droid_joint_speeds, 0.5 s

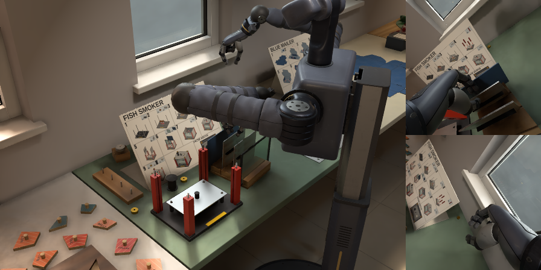R joints 81 93 -63 123 86 -70 23, 440 -380 332, 1 0 -100, 98 17 1, 22, tips 15 28 125, 24 65 125, 6 66 126, -10 40 66, -22 39 60. L joints 92 -2 -108 125 43 -89 114, 338 -102 168, 5 -2 -100, -94 32 -5, 18, tips 16 -32 123, 24 -64 125, 7 -65 124, -10 -40 65, -21 -39 59. Torso joints 759. Base. Camera -74 1307 1062, 30 -79 -53, -94 -35 -1

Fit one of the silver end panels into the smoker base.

[0.01, -0.01, 0.01, -0.01, 0.01, -0.02, 0.00, 0.77, 0.000, 0.000, 0.000, 0.000, 0.000, 0.000, 0.000, 0.000, 0.000, 0.000, 0.000, 0.000, 0.000, 0.000, 0.000, -0.04, -0.01, -0.04, -0.02, -0.04, 0.01, 0.01, 0.81, 0.000, -0.005, 0.001, 0.000, 0.006, 0.001, 0.000, 0.005, 0.001, 0.000, 0.000, 0.003, -0.002, 0.000, 0.000, -0.007, 0.000, 0.000, 0.000]
